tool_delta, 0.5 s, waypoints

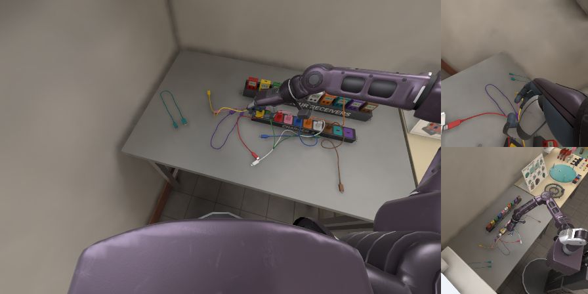R 127 466 350, -5 100 1, -96 -5 28, 12, tips 14 22 90, 14 57 92, 5 37 62, -8 34 55, -18 33 50. Base. Head 0 63. Camera 1434, 0 89 45, 100 0 0

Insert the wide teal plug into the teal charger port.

R500499500500500500501t500500500i500500500m500500500r500500500l500500500 B497607499 E501500
